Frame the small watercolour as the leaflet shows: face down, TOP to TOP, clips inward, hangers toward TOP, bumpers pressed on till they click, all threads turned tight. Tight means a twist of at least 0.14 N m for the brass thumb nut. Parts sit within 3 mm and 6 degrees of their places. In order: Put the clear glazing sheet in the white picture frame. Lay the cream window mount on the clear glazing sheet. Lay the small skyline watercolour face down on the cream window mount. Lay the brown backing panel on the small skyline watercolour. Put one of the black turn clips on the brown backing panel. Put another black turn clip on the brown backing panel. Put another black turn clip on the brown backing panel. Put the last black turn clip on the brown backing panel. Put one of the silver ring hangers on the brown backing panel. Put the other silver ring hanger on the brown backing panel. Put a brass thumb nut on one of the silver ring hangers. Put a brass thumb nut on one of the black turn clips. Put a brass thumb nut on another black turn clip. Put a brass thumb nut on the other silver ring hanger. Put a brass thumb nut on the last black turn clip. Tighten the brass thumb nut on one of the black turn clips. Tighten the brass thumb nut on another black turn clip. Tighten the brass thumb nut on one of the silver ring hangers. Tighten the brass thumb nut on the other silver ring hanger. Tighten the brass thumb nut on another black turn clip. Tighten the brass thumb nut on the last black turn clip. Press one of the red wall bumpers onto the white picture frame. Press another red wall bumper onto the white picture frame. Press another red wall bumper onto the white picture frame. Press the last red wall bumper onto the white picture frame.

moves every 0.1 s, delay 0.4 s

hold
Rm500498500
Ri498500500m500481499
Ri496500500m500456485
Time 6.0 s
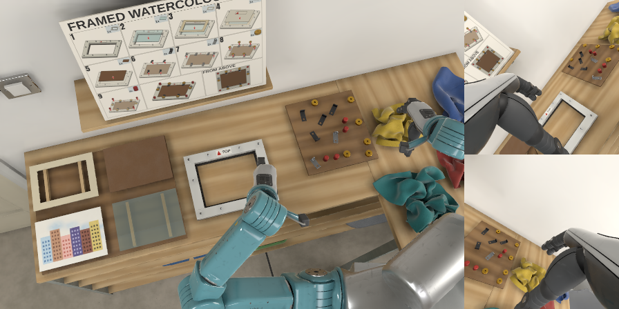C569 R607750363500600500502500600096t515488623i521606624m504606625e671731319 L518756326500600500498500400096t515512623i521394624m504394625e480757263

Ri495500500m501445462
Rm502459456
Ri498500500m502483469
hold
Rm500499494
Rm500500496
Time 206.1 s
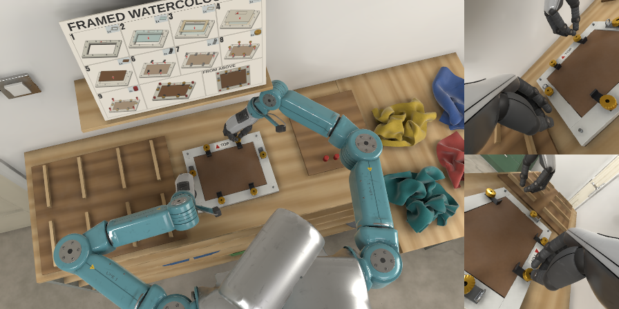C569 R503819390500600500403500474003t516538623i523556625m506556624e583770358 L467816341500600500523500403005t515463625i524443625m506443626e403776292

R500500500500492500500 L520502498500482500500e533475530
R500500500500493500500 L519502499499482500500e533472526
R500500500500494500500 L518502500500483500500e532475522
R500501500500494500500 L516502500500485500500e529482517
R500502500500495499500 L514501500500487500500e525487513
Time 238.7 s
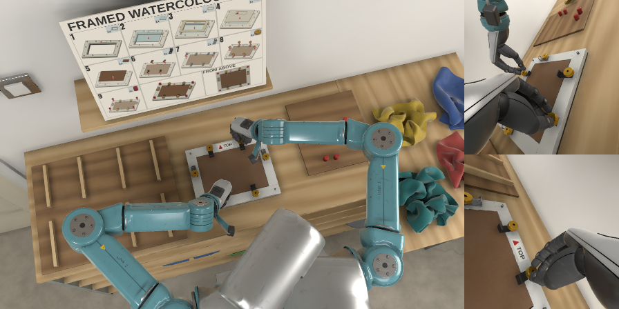C569 R506821388500600500424500565005t515537625i524557626m507557626e594757357 L491821337500600500471500404005t515463625i524443625m506443625e411759304

R501502501500455500500e470539500 L501502500499455501500e544484524
R501503501501449500500 L500502500500450501500e544493521
R500507499500461500500 L500506500500462501500
R499509500500482500500 L500509500499483501500
R500507500501511499500 L500507499499511500500
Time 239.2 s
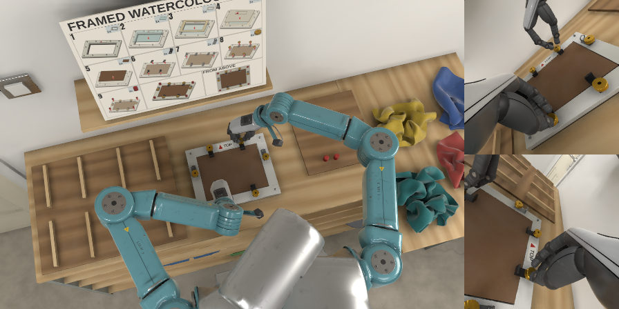C569 R505820388500600500400500501005t515537625i524557626m507557626e592769357 L491821338501600500539499408005t515463625i524443625m506443625e428761318

R501506500501536498500 L500505498499536500500
R502505501500547499500 L500505499500547500500t500501499e466486483
R501505500500546500500 L499504499500546500500m501498502e465486480
R501505500500543500500t500499499m500502501 L499504499499544500500e462490476
R501505500499542500500m500502501 L499504500499543500500t498501500m501496503e462494473
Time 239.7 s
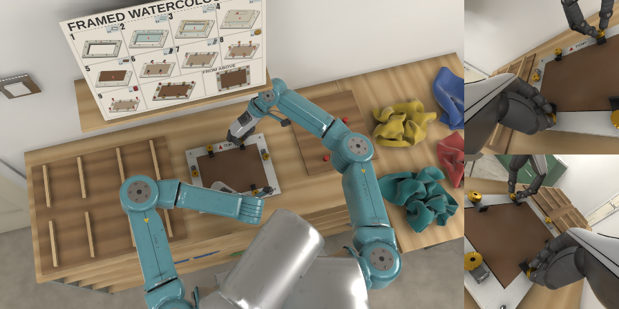C569 R505822388499600500409499458005t515537625i524557626m506556625e580776357 L491822338500600500575500433005t515463625i524443625m506443624e440760323

R502505499499542500500 L499504499499543500500e463495470
R502505499499542500500m500502502 L499503499499543500500i500501500m501494504e466495469
R501505499499543500500t500500501m500502502 L499504500499544500500
R500505500500545499500 L499504499499545500500m500493504e480489476
R500505500500545499500 L499505499499545499500i499501499m500492504e490481483
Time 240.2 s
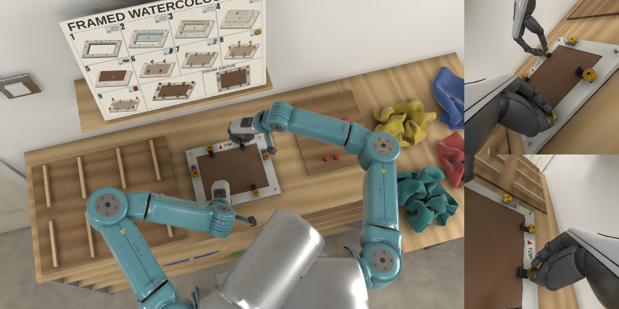C569 R505822388500600500406500535005t515537624i524557626m506556624e596771357 L491823338500600500505500400004t516464624i524443626m506446623e421754312

R501505500500540500500 L499504500499540499500
R502505499500532500500 L499504500500532499500m501490505
R502506500499528500500e477501500 L500504501500527499500t501500500
R502506500499527500500m499499502 L500504502500526500500m501489506e499508503
R502506499499528499500m499499501 L500504502500528500500e491534503
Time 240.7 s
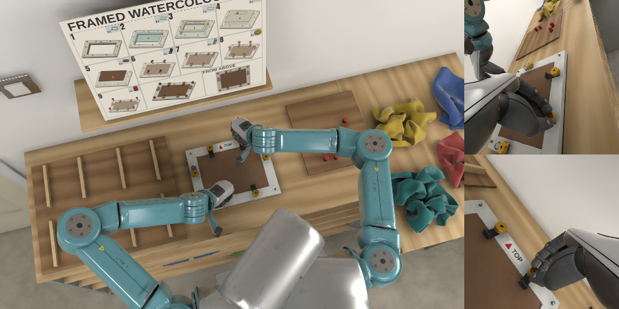C569 R505822388500600500458500591006t515536625i524557626m507558625e589770358 L491823338499600499432499426004t514464624i524443626m506446624e410747300

R502506499499534499500m499498501 L500504501500534500500i500501500m501487505e489552504
R502507499499541499500 L500504501500541499500m501487505e499550510
R502505499500537499500m499497500e466501493 L500502501500538499500m501486505
R501501498500521499500e480494496 L501498501500522499500i500501500
R501498498500501500500m499496499 L501495501500501500500m501487505
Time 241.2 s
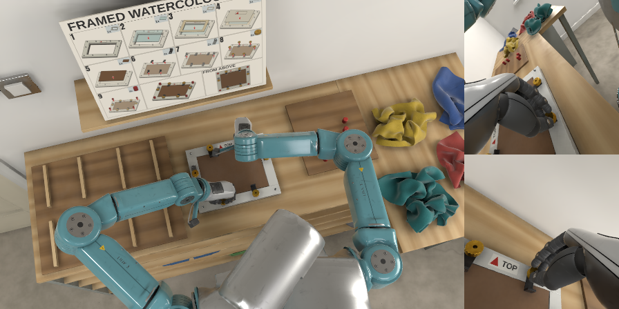C569 R505822388499600500510500599007t515536625i524557626m507559627e576770357 L490823338499600500405499470004t515464624i523443625m506446624e410746300

R500494499500480501500m500496498 L500496500500480500500m501491504
R500496499500466500500e532491506 L500497500500466500500i500499500m500506498
R501498500500462500500m501500499e536495505 L500498500500461500500m499510496
R501499501500463500500 L500499499500463500500m499509496
R501500500500465501500m500502500 L501500498500466500500e496491493
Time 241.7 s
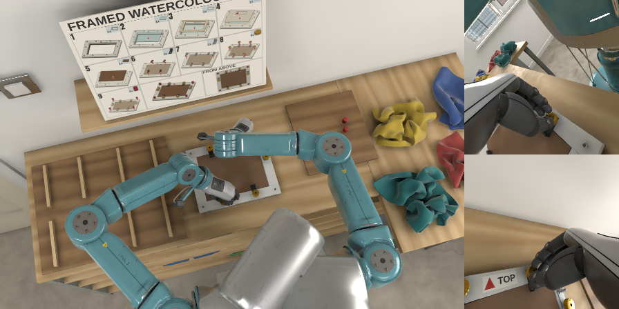C569 R505822388500600500552500586007t515536625i524557626m506559627e564769356 L491822338500600500401500514010t515464624i524444625m507434629e411759304

R500500500500466501500m500501500 L501500499500466500500e494512496
R500500501500464500500 L500500500500463500500m500501500
R501500501500460500500 L500500501500459500500
R502500501500458501500 L501499501501457499500
R501501500500458501500e521497498 L501499501501457499500
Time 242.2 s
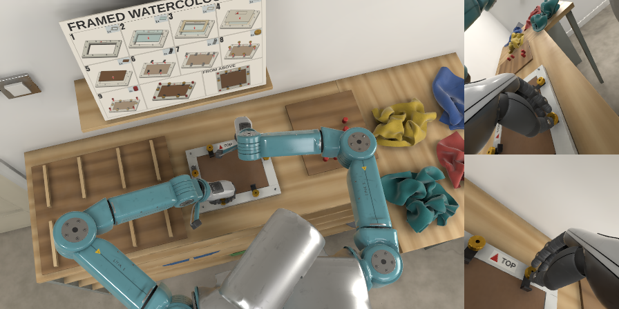C569 R505821388500600500490500600006t515536625i524557626m506556625e581767358 L490821338499600500412499453006t515464624i524443625m506442625e407750297

R500501500499459500500e512486499 L501500501501458500500
R500500501499460500500 L501501500500459501500
R501499503500460501500e499502500 L501501500500459501500e536503531
R501501502500460501500 L501501500500459500500
R500500501500459500500 L501501500499459501500e542493527
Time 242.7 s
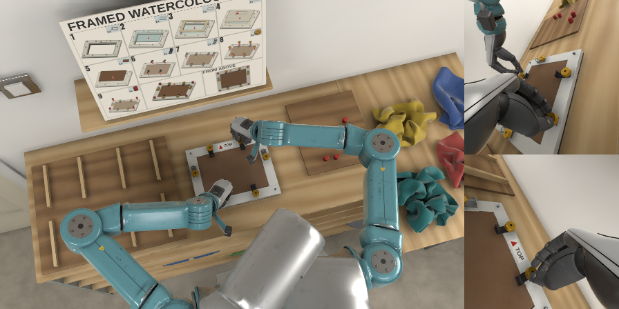C569 R506821388500600500427500568006t515536625i524557626m506557625e595767357 L491820338500600500466500406006t515464624i524443625m506443625e410758303

R499502500500454500500 L500502500499455501500e544489525
R499503501500450500500 L500502501500450501500
R499505500500461501500 L500506500500461501500e530510513
R499509499500481500500 L500510499499482501500
R501509499501509499500 L500509499499509501500
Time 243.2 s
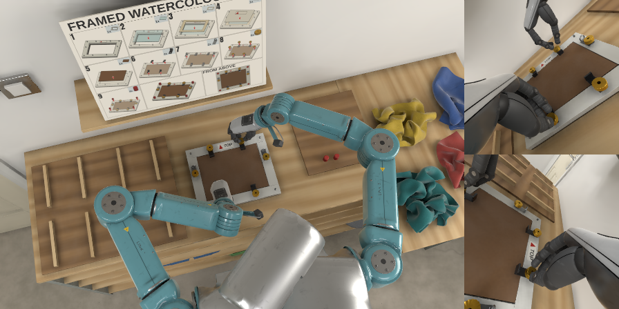C569 R506821388500600500400500502006t515536625i524557626m506557625e593769357 L491821338501600500538499408006t515464624i524443625m506443625e429759318

R501506500501535498500e538496501 L501507499499535500500
R502506500500547499500m500501501e545482501 L500506499499548500500
R502506500499545500500e533476500 L500505499499546500500m500497502
R502506500499540500500t502501500m500501502 L500505499499540500500t498500501m500496503
R502506500499538500500 L499505499499538500500e467493477
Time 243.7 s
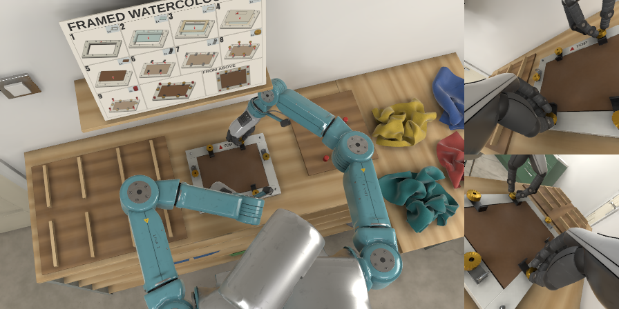C569 R505823388499600500409499458006t514536625i524557626m506556624e580773357 L491823338500600501575501434005t515464624i524443625m506444624e440760323

R503507500499537500500m500501502e506488499 L499505499499538500500m501495503e467493474
R504507500499537499500t502500499e501498500 L499505499499538500500i500501500m501494503e468495472
R503507500499538499500t500500499 L499505500499538500500t497501500m501494503e471496473
R502507501500541500500t499499500m499497500 L499506500499541500500t497502500e477494475
R501505499500544500500 L499506499499544500500m501493504e484487479
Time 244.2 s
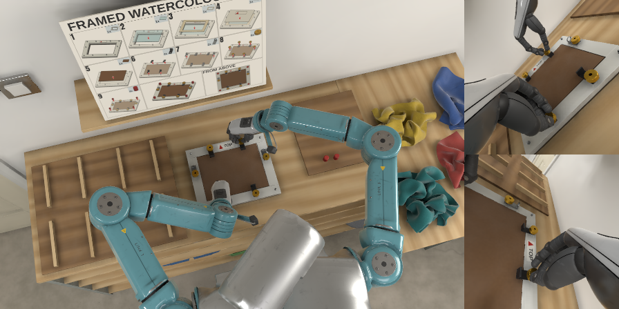C569 R505822388500600500405500532006t515537625i524557626m507557625e594761357 L491823338500600501509501400003t516463624i524442625m506446624e423754313

R500505499500544500500m500495499 L498506499499544500500
R500505499500537500500m500494498 L499506500499537499500m501492505
R500505499500529500500t502498501 L499505501499530499500t497503501m501491505
R500505498499526500500m500494497 L499505501500526500500m501489506e505494504
R500505498499525500500t503498501 L499505502500525500500m501487506e496517503
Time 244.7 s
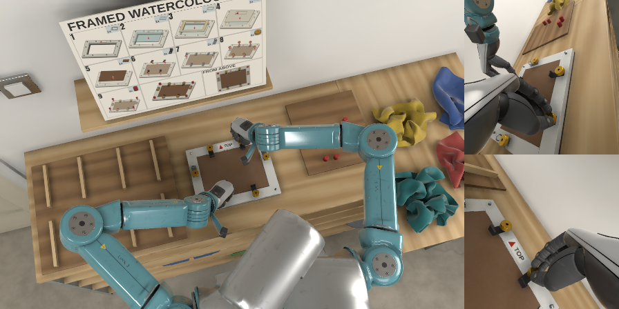C569 R505823388500600500449500586006t514538624i524557626m506561627e590760358 L491823338499600500441500419003t516462624i524443625m506445624e410748301

R499505498500527499500t503498501m499494497 L499505502500527499500t500501500m501486506e489538502
R499505499500534499500t503499500m499493496 L500505502500534499500i500501500m501485506e491553505
R499506499499540500500i500502500 L500505501500541500500t501499499m501484506e501550512
R499506498499535500500 L500505501499536499500t501499500i500502500m502483507
R499505497500519500500m499493497 L500505500499520499500t501499500
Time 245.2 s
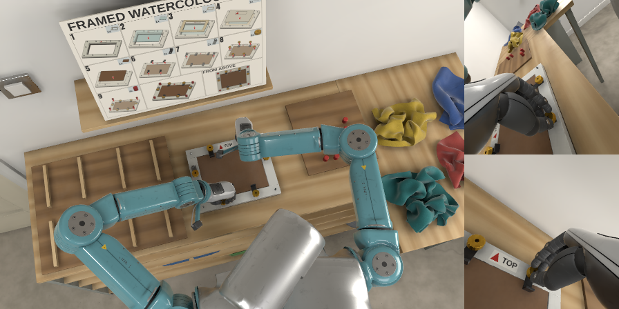C569 R505823388499600500502500600006t514536624i524556625m507560627e578761358 L490823338499600500408499462004t513465625i524443625m506448623e411743300

L500505500t501499500m501484506
R499504499500501500500t503499501m500493497 L500505499500502500500m501484506
Li500502499m501484506
Rm500493497 Lm501484506
R498501499 L501503500
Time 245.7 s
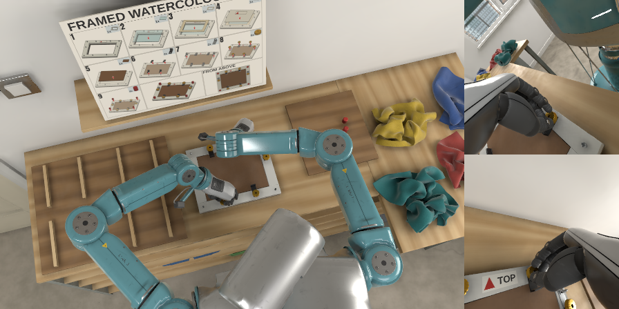C569 R506823388500600500554500584007t514536624i524557625m506558626e563764355 L490823338500600500401500515006t514465625i524442626m506445624e411760304

R498495499t502500500m500492496 L500496500m501483506
R498491499500492500500t502494500i500506500m500498496 L500492501500499500500i499502499
R498493500501475501500t501491500i500509500m500503497e522488505 L500494505500495500500i499500500m500496501
R500498501501460501500t499493500i500507500m500511502e536488507 L499497509500491500500i500499500m499511496
R501501501500453500500t498496499i500503500m500510503 L498500512500488500500m499513495
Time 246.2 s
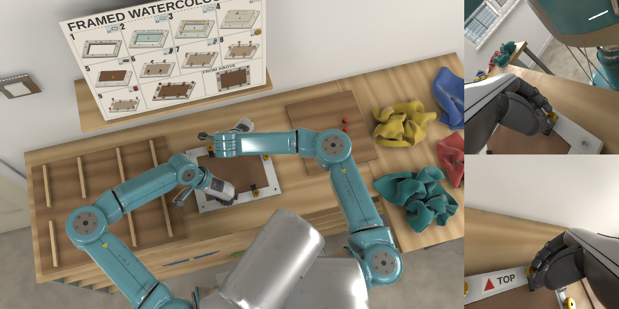C569 R506823388500600500555500584007t516536625i524558625m506558626e563764355 L490822338500600500401500517006t515464625i524443625m506442626e411760304

R501501500500450500500t498499500m500506503 L498500514500486500500m500510496
R501500500500448501500e546498501 L497500516500484500500
R501500500499449501500 L497499517500482500500
R500500500499450501500 L497499517501482500500
R500501500500452501500e524499498 L497500517501483500500e502489500
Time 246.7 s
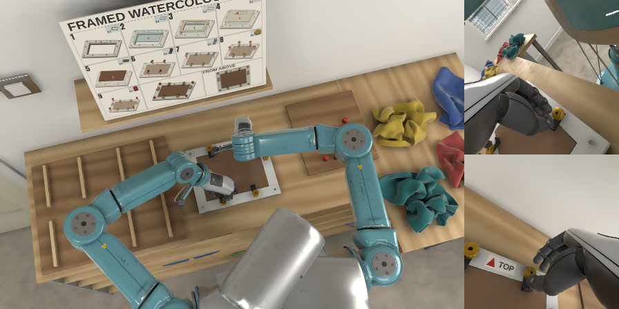C569 R505821388501600500499500600022t516528624i524566625m506564624e575760358 L490820342500600500400500503007t515464624i524444625m506440626e411759303

R500501501500456501500 L498500515500484500500
R500500502500460501500 L498500513500486500500
R500500501500462501500 L498501512500488500500
R500500501500461501500e494525501 L498502511500489500500
R500501501500459501500e485531501 L499504509500491500500
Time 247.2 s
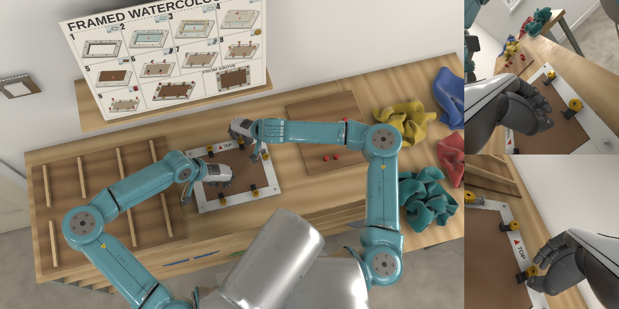C569 R505821388501600500421501561023t515528625i524566625m506566626e594760357 L488820351500600500404500472005t515464624i524444625m507443625e411755303

R501502500500455500500 L499507505501494500500
R500501500500452500500 L499508502
R499500500500456500500 L499508500
R500501500500465500500 L500507500
R501505500501477500500 L500508500
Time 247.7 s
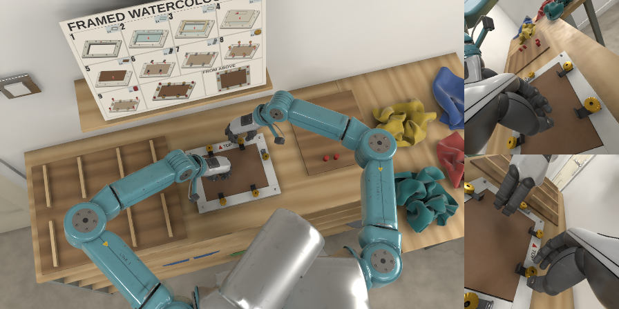C569 R506821389500600500400500494023t515528625i524566625m506566626e592769357 L488821356500600499412500453005t515464624i524444625m507443625e412752304

R500508500501487499500 L500510500
R500509500501492499500 L500510500
R500508500501493499500 L500509500
R500506501
hold
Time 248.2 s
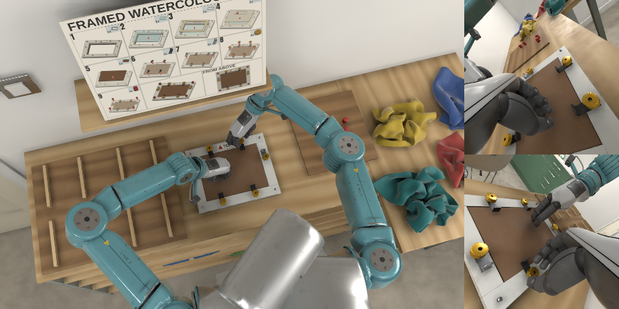C569 R506822388499600499423499437023t515528625i524566625m506566626e572773357 L487825357500600500412500452005t515464624i524444625m507443625e412753304

L500509500499500500500
R500500501500500500500
Rt500505500i500498501m500497500
R499500502t500507500i500496501m500495500
Rt500507500i500495500m500494500 Lt499499500
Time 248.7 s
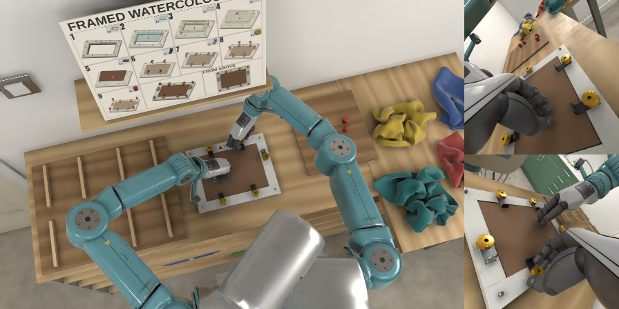C569 R506825388500600500428500431023t515528625i524565625m506566626e567774356 L487826357500600501412500452005t515464624i524444625m507443625e413754305

R499500502500501500500t500501499i500493499m500500499
Rt500503499i500497499m500498499
R500500501500501500500t500513496i499494498m500494497
R500500501500503500500t501520494i498491497m500490496
R500500502500512500500t501520493m499490496
